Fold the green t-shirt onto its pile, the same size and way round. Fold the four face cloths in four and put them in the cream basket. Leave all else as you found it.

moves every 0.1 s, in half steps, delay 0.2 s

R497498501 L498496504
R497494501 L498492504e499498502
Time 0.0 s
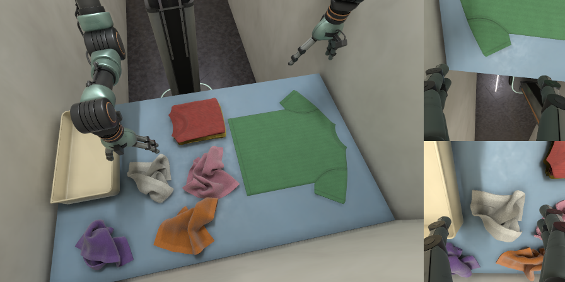C566 R438654307500600500597500524126t500425646i512574647m488574647e418614382 L591634390500600500403500476126t500575645i512426647m488426647e602556466

R499482502e501482498 L498480504e500484500
R498466504e501468498 L498464504e501464498
R498452504e501460498 L497450505e504434493
R496446503e500454496 L497444505e505424491
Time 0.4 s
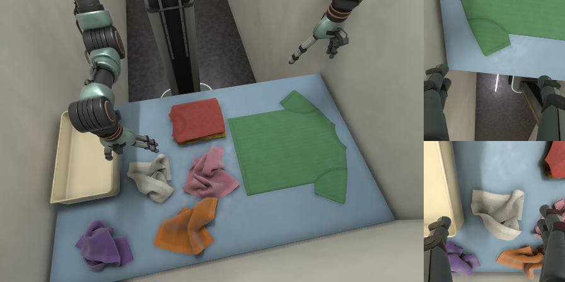C566 R438652307500600500597500524126t500425646i512574647m488574647e418613382 L591632389500600500403500476126t500575645i512426647m488426647e602554466

R497450501e500454496 L497448505e502442496
R497454501e501454498 L497452505e500454500
R499456502e501454498 L500454504e500458500
R499454502e501454498 L500452504e499458502
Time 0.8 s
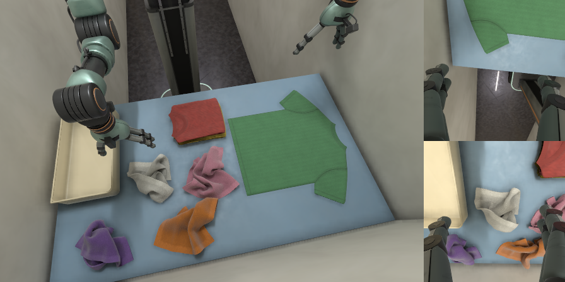C566 R437641307500600500597500524126t500425646i512574647m488574647e418604382 L591621389500600500403500476126t500575645i512426647m488426647e603540465

R497460501e500454500 L497458505e496478507
R497474501e500464500 L497472505e494504511
hold
hold
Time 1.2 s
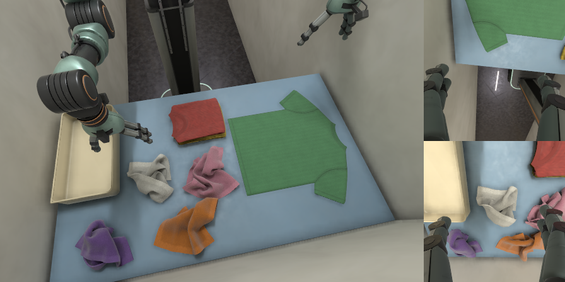C566 R438632307500600500597500524126t500425646i512574647m488574647e418594382 L591613389500600500403500476126t500575645i512426647m488426647e602532465

hold
hold
hold
R502502505501508498500t500506500i500494500m500494500 L487504500498508499500t500493500i500507500m500507500
